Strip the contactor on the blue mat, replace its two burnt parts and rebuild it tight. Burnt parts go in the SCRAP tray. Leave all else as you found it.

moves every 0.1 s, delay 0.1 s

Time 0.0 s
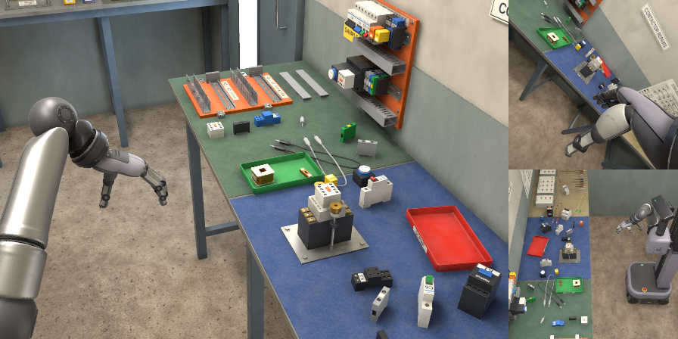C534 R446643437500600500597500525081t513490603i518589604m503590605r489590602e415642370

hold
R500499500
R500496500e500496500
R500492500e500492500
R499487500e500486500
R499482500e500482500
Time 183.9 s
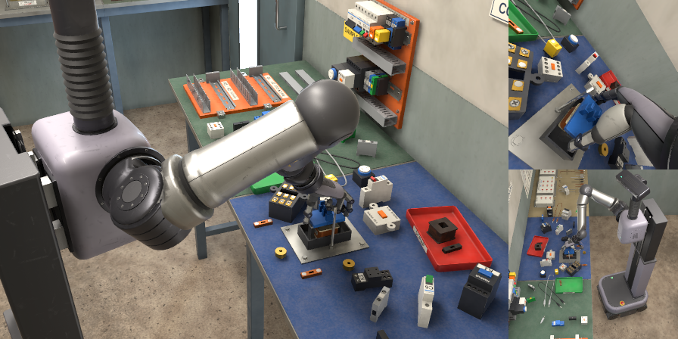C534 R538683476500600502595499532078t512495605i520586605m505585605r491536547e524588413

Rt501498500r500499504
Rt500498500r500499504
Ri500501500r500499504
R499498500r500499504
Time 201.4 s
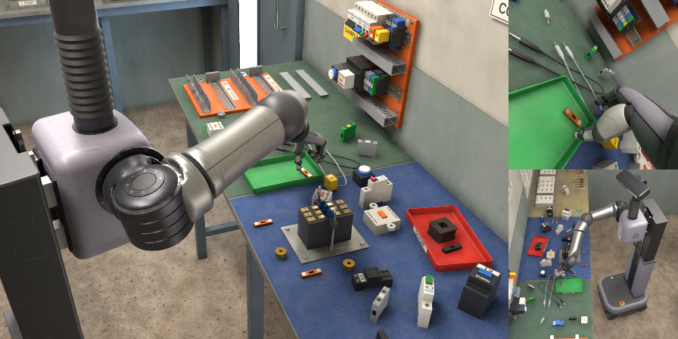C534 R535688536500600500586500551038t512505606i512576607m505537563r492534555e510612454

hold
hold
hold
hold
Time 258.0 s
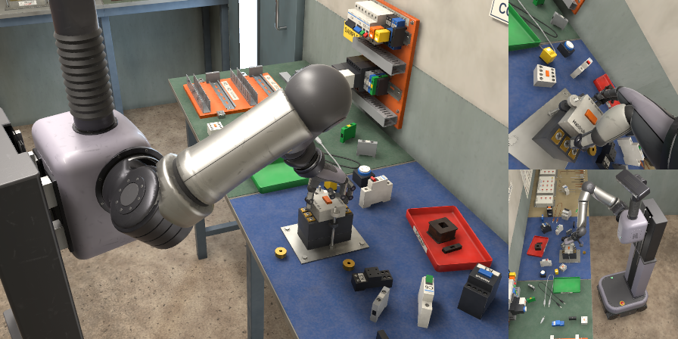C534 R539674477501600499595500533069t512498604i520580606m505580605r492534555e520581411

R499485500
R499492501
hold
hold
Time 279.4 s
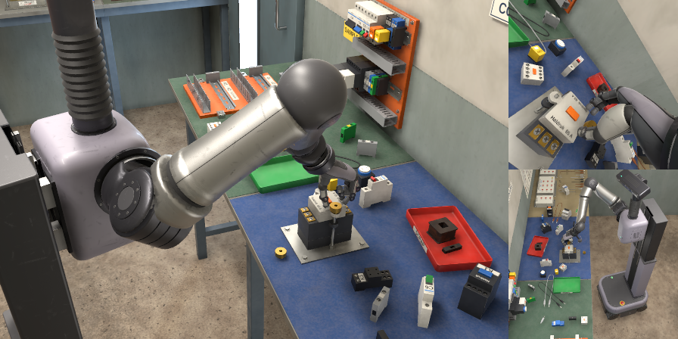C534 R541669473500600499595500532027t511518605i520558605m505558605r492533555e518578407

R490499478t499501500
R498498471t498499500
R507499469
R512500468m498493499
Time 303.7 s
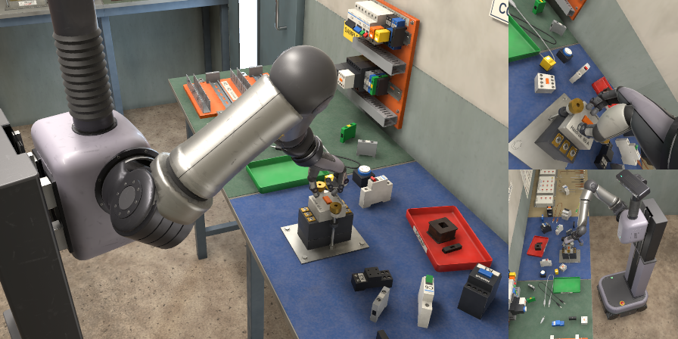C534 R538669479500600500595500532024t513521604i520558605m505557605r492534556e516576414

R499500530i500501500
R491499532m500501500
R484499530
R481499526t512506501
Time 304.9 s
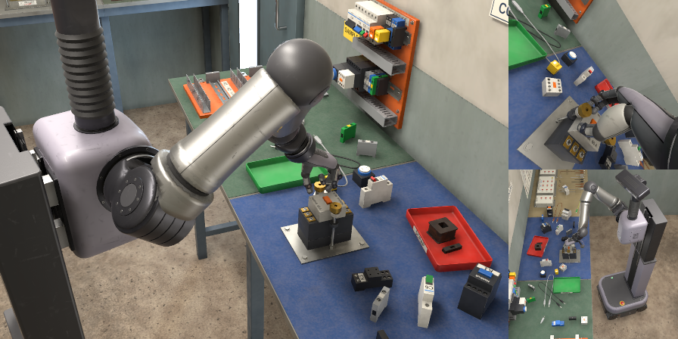C534 R535669481500600500595500532027t513521605i521563606m505559605r492534556e515575417

R514499507m501500500
R508500520i500499500m500501501
R499500529
R491500532m500501500
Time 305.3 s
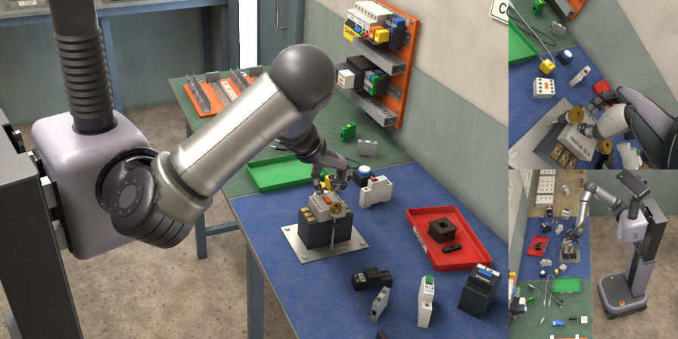C534 R539670483500600500595500531025t512520605i520557605m505557605r492534556e516577417

R485499530
R482499526t511507500
R482499512t511510500
R483500495t503504500
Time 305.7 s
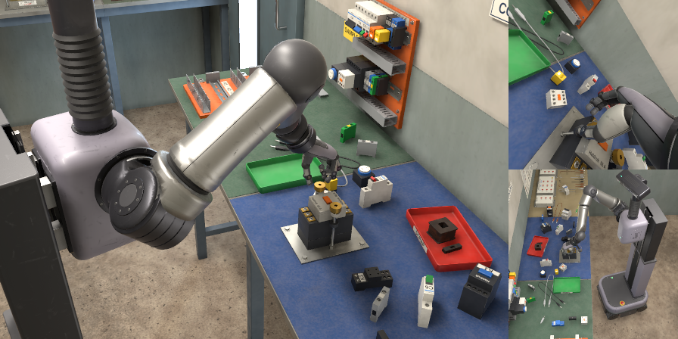C534 R535670492500600500595500532026t512520604i520558605m505558605r492534556e514578425

R490499479t499500500
R498499471
R507499469e506496472
R512500468m498493499
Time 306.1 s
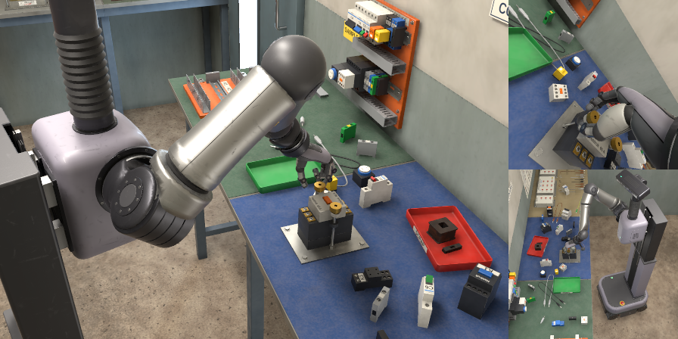C534 R532669487500600500595500532028t513521604i520558605m507566607r492534556e513576423

R516500475m498490498
R517499488
R514500507m500499500
R508501521m500501500
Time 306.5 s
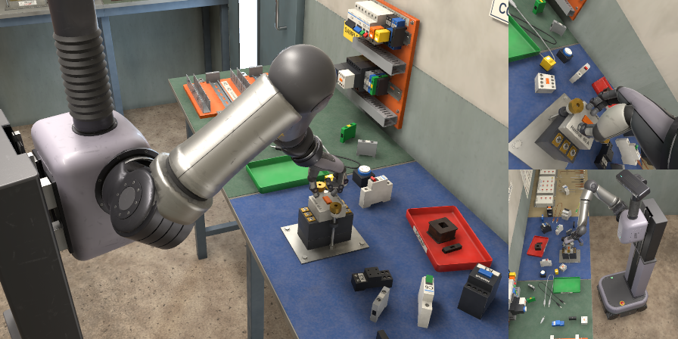C534 R538669479500600500595500532024t513521604i520558605m505556605r492534556e515576415

R499500529
R491499532m500501500
R485499530t505502500
R481499526t512505501
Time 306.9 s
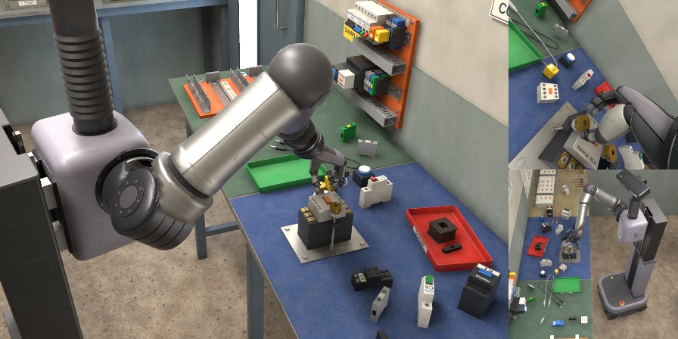C534 R538670487500600499595500531031t501514604i520558605m505558605r492534556e515578421

R481499513t514510500
R483500495t504504500
R491499479t499501500
R499499473
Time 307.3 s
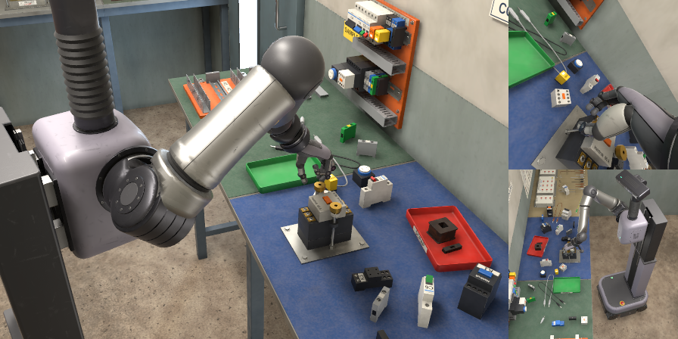C534 R532670491500600500595500532024t515521605i520558605m505558605r492534556e513577426

R508499483
R513501491
R509500497m499492498
Rm499495499
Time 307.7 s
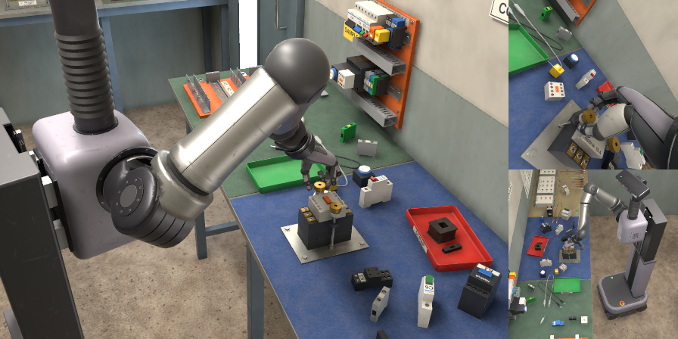C534 R535670486500600500595500532025t513521605i520558605m505559606r492534556e514576421

Rm500499500
Rm500501500
hold
R499499498
R498499486
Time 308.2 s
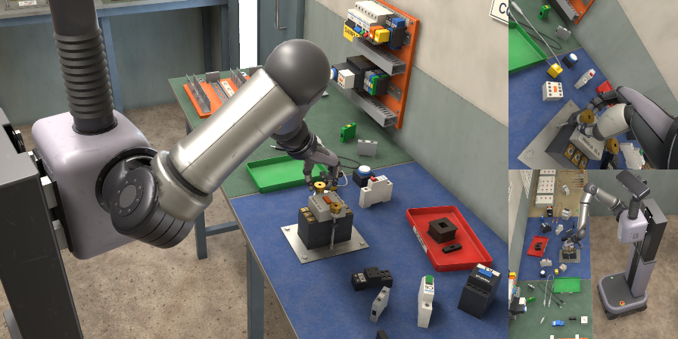C534 R535670485500600500595500531024t513521605i520558605m505558605r492534556e514577421

R500499477
R507499480
R513500492
R512499510
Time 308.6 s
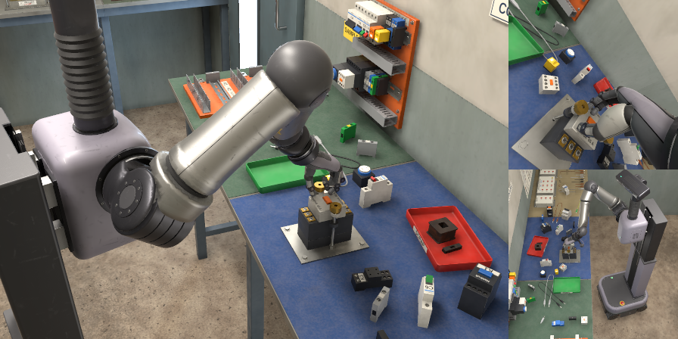C534 R536670480500600500595500531024t513521605i520558605m505558605r492534556e515575416

R506500523
R496500531
R489499532
R482499529t507503500
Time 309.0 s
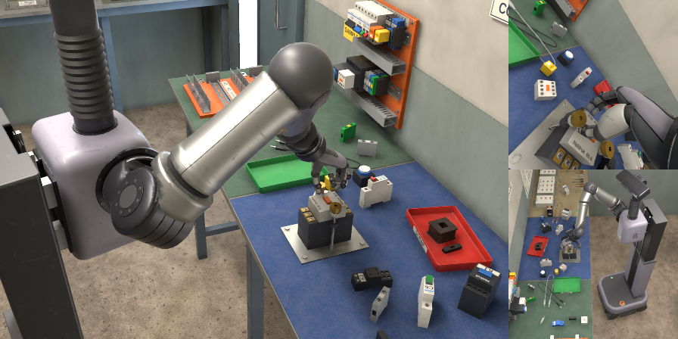C534 R539670485500600499595500531027t506518604i520558605m505558605r492534556e515577420

R479498523t514506500
R481500505t510508499
R487500487t502502500
R495499472t499500500
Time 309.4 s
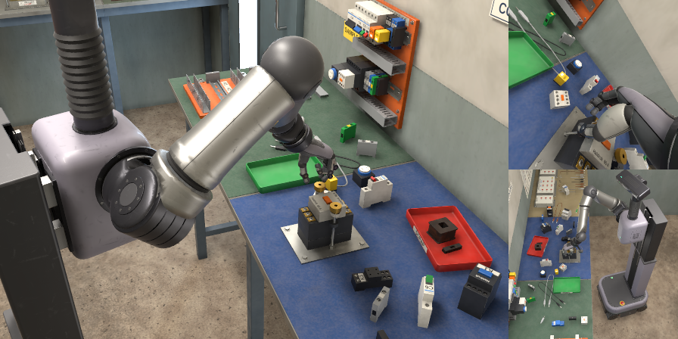C534 R533670492500600499595500532024t514521604i520558605m505558605r492534556e513577426

R504499467
R511500467
R515500472t499500500m498490498
R516500484
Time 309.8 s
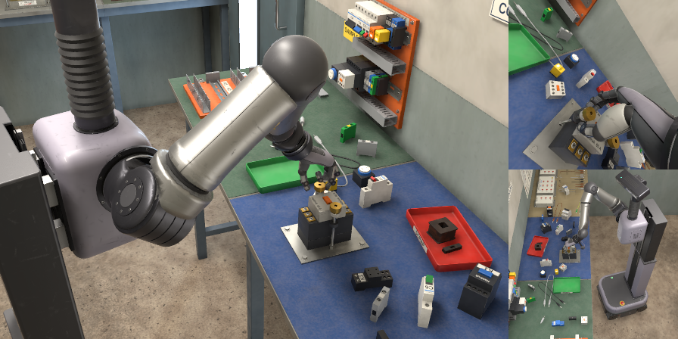C534 R534670484500600500595500532029t513521604i522563606m506562606r492534556e514575419

R516499502i499496499m500499500
R510500520i500499500
R501500528
R490500519
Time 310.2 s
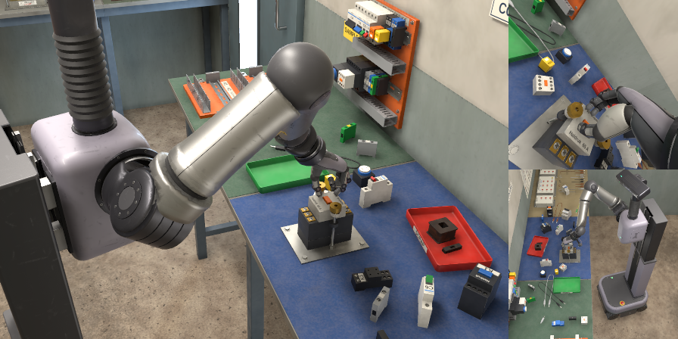C534 R539670481500600500595500531024t513521604i520557605m505557605r492534556e515576417

R485499507
R487499502t509503500
Rt507504500
hold
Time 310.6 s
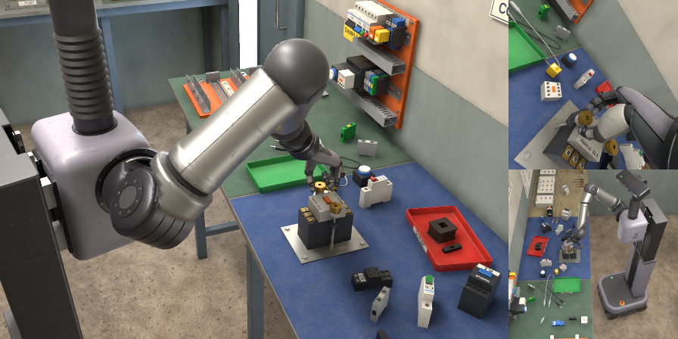C534 R536670485500600500595500532026t511519604i520558605m505557605r492534556e514576421

R499499500t500501500
Rt499500500
Rt498499500
Ri500501500m500501500
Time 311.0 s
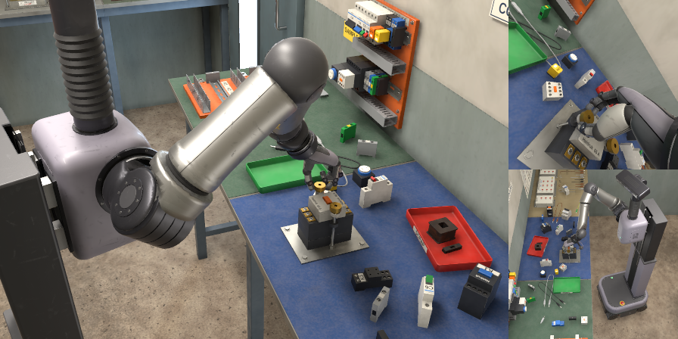C534 R535670486500600500595500532024t513521604i520558605m505557605r492534556e514576421

R499492501t499490500i500510500m500510500
R500480501500501500500t500486500i500514500m500514500
R501475506500506500500m500512500
R502481513500512500500
R504499523500520500500
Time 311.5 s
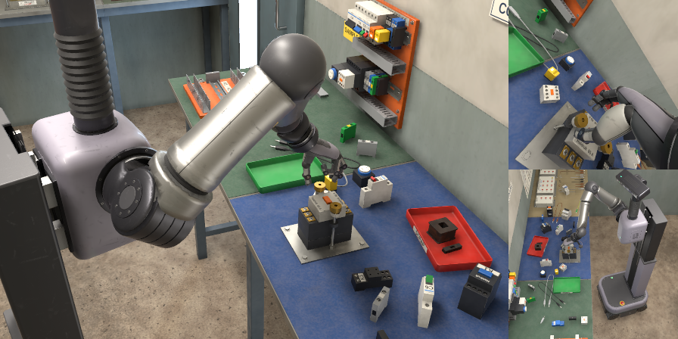C534 R536665486500600500596500529048t513509604i520570606m505570605r492534556e512574420

R507519533500528500500i500501500
R508536537500533500500
R508545537500533500500
R506545532500529500500
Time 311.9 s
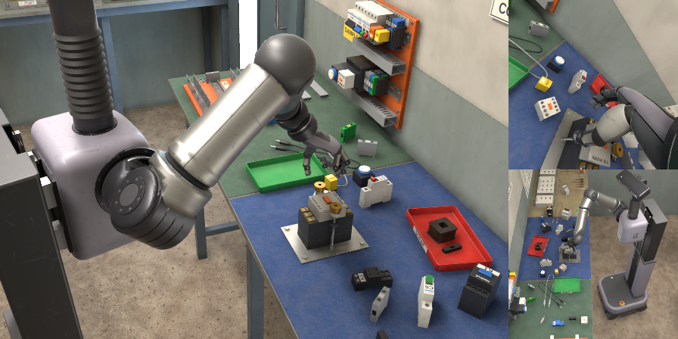C534 R538669496500600500600500498052t513507604i520572605m505572605r492534556e511581435

R505540526500524499500
R503528517500517499500
R501514509
hold
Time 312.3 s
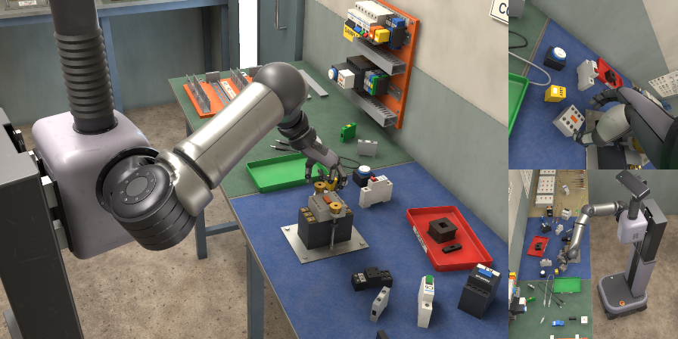C534 R541684506499600499594500467053t513507604i520572605m505572605r492534556e509598451

hold
R499499499
hold
R499505500
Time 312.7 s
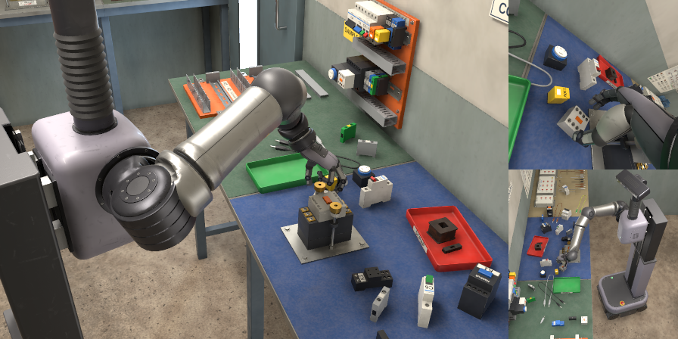C534 R541685507500600499594500465053t513507604i520572605m505572605r492534556e509600452

R499515500
R499521500
R499522500
R500516500
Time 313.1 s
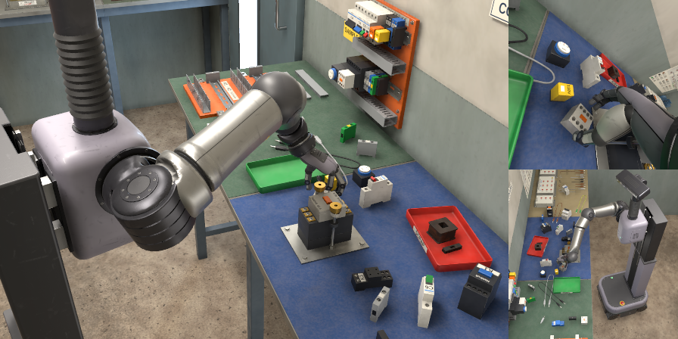C534 R540689507500600499594500465053t513507604i520572605m505572605r492534556e509603453

hold
R499502499501499500500
hold
hold
